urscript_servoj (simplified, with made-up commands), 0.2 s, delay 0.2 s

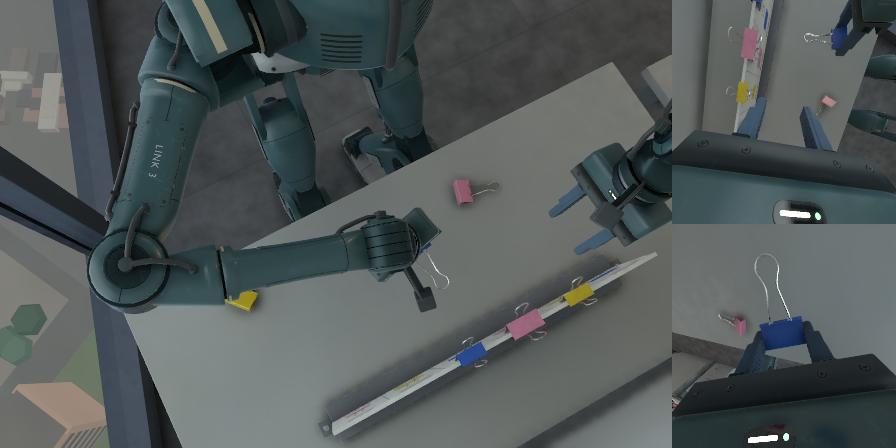R joints 95 42 -103 116 -82 61 59, 382 -71 91, -5 34 -94, 19 -92 -34, 50. L joints 124 35 -116 96 -55 66 -40, 481 98 242, 7 -32 -94, -100 -1 -7, 48. Torso joints 332. Base. Camera 495 -271 1003, -21 12 -97, 47 88 1
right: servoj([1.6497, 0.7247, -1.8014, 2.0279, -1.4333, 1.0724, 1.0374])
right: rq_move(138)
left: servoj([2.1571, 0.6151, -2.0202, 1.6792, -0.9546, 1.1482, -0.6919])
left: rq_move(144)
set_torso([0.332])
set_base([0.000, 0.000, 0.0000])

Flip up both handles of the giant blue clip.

right: servoj([1.6188, 0.7957, -1.6396, 2.0793, -1.3351, 0.9850, 0.2795])
right: rq_move(161)
left: servoj([2.1592, 0.9661, -1.9319, 2.0686, -0.7881, 0.9232, -0.6916])
left: rq_move(168)
set_base([0.000, 0.000, -0.0001])
